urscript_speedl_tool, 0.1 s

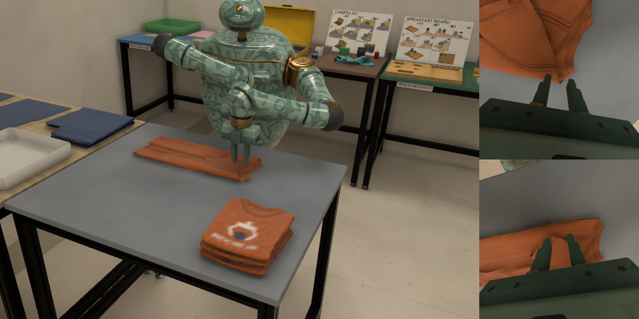R 9 606 1349, -1 100 2, 91 2 -42, 29. L 19 618 1207, 0 100 1, 91 0 -41, 29. Base. Camera 686, 1 45 89, 100 -3 0

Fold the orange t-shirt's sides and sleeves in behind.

speedl(in_tool([-0.009, 0.105, 0.017, 0.06, 0.01, 0.00]), a=5) # right
rq_move(188) # right
speedl(in_tool([-0.004, 0.003, 0.022, 0.09, -0.03, 0.00]), a=5) # left
rq_move(188) # left
set_base([0.000, 0.000, 0.00])
